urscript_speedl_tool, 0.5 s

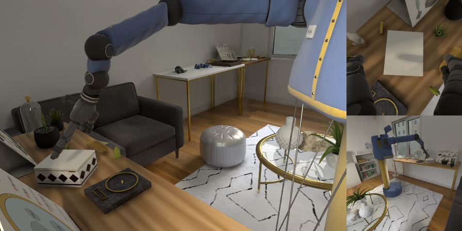R -390 356 782, -51 86 6, 13 0 99, 152, tips 0 -106 168, 15 105 169, -15 106 169. Base. Camera 1306, -2 33 94, 100 5 0

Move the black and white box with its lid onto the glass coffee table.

speedl(in_tool([-0.014, -0.016, 0.151, 0.01, 0.01, 0.00]), a=5)
rq_move(0)
set_thumb([0.000, 0.000, 0.000])
set_index([0.000, -0.002, -0.001])
set_middle([0.000, -0.002, 0.001])
set_base([0.000, 0.000, 0.000])
